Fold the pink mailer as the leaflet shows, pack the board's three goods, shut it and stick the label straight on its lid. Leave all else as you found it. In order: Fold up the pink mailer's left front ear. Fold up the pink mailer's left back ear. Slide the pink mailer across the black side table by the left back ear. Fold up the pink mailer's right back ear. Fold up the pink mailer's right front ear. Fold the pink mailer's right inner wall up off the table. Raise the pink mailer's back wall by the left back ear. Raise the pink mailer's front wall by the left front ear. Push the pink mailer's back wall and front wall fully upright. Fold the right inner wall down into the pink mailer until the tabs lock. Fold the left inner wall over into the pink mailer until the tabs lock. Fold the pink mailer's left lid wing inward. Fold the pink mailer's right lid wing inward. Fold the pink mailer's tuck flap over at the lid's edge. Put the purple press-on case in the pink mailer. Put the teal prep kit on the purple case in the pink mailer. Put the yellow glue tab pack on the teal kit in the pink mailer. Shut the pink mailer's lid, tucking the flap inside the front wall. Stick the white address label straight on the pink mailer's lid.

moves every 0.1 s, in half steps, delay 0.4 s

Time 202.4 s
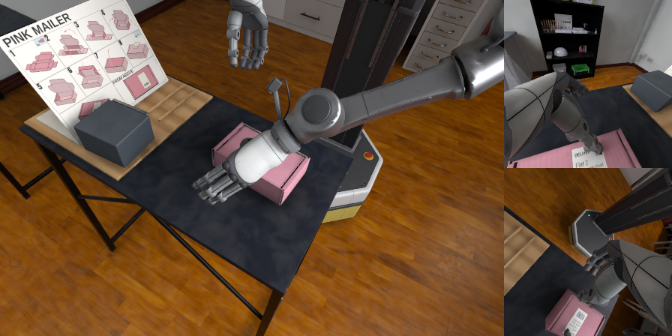C551 R500601409490584447550551571043t514521634i525580635m507580635r489581631e460480463 L491625348449578535556499583104t508514632i525386634m506386635r489385631e612554368

L530510484
L517518494
L509504505t500501500
L511492510
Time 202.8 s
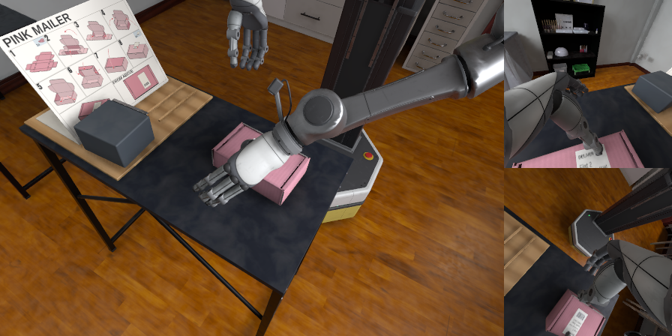C551 R500601409490584447550550571043t514521634i525580635m507580635r489581631e460480463 L494624346449579535556499583104t509511633i525386634m506386635r489385631e616553366

L517492523
L527496534
L523512531
L512520517
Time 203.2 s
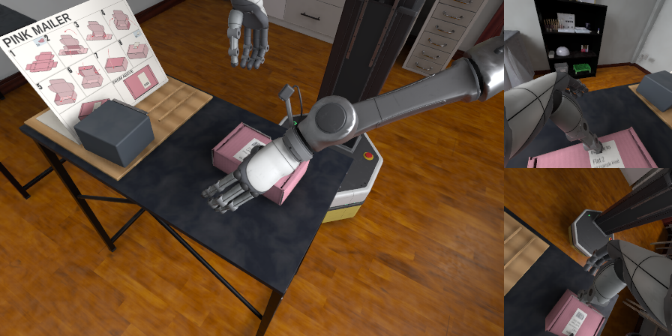C551 R500601409490584447550551570043t514521634i525580635m507580635r489581631e460481463 L497625345449579535556499583104t509511633i525386634m506386635r489385631e618553365

L503516507
L502516505
hold
hold
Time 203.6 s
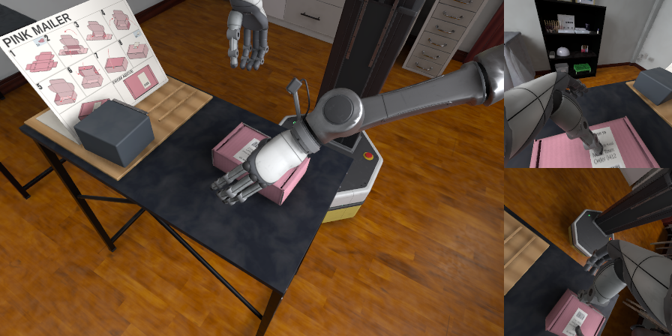C551 R500601409490584447550551571043t514521634i525580635m507580635r489581631e460480463 L501625349449579534555500583104t509512632i525386634m506386635r489385631e623556366

L502514505t500501499
hold
R503498501
R503498501
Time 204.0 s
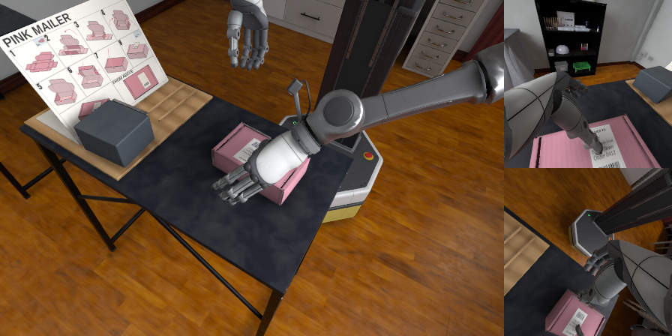C551 R500601409490584447550551571043t514521634i525580635m507580635r489581631e460481463 L501626349450579536556497583104t509511633i525386634m506386635r489385631e623555365

hold
hold
R501498502 L507496501e508510503
L518476496e523494492
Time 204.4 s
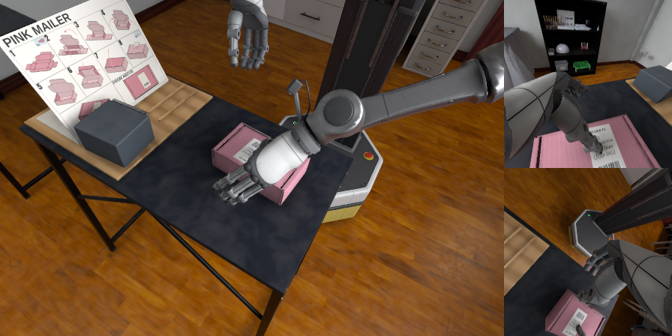C551 R500601409490584447550551571043t514521634i525580635m507580635r489581631e460481463 L501626349450579537556497583104t509512632i525386634m506386635r489385631e622554365

L543452478t500501500
L569436464
L589434455t500500501
L591440454
L576452459
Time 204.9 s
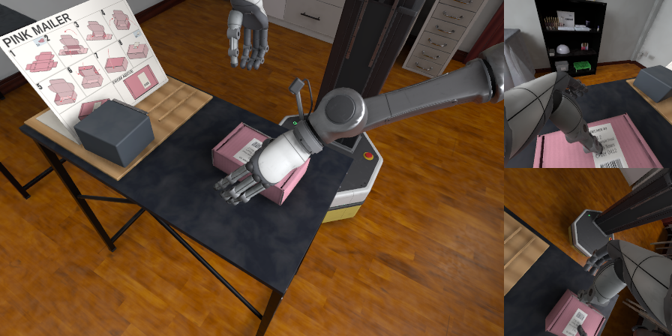C551 R500601409490584447550550571043t514521634i525580635m507580635r489581631e460480463 L503623349450579535556498583104t509512632i525386634m506386635r489385631e627551362

L553466471
L526480486
L510492498
hold
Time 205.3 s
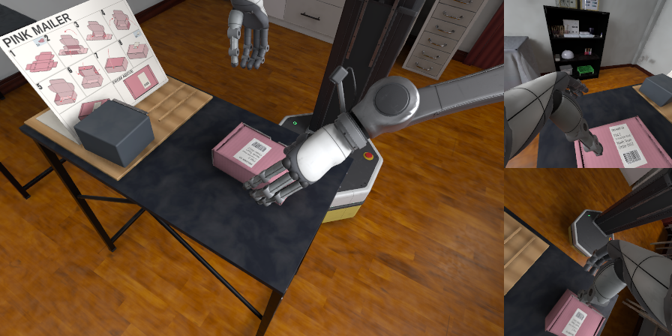C551 R500600409490584447550551571043t514521634i525580635m507580635r489581631e460480464 L520611339448579534555500583104t508512632i525386634m506386635r489385631e644541356

hold
hold
hold
hold
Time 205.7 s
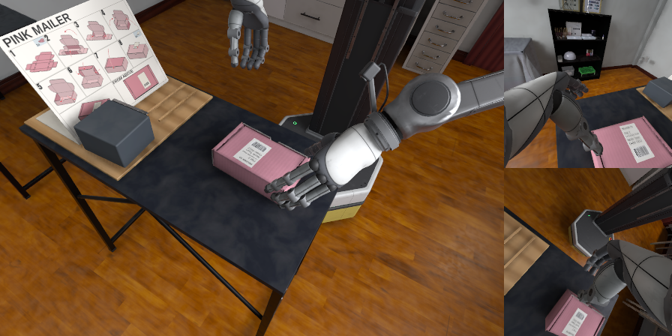C551 R500600409490584447550551571043t514521634i525580635m507580635r489581631e460480463 L525608336449579534556500583104t508512632i525386634m506386635r489385631e647538355

hold
hold
hold
hold
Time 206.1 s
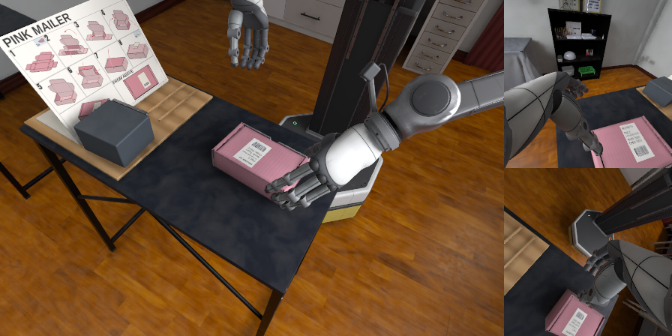C551 R500600409490584447550551571043t514521634i525580635m507580635r489581631e460480463 L525608336449579535556500583104t508512632i525386634m506386635r489385631e647538355

hold
hold
hold
hold
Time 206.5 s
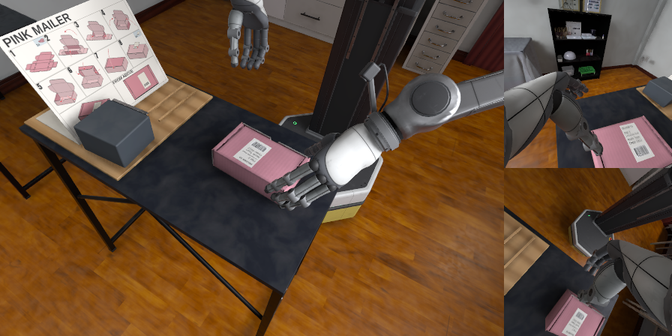C551 R500600409490584447550551571043t514521634i525580635m507580635r489581631e460480463 L525608336449579535556500583104t508512632i525386634m506386635r489385631e647538355

done
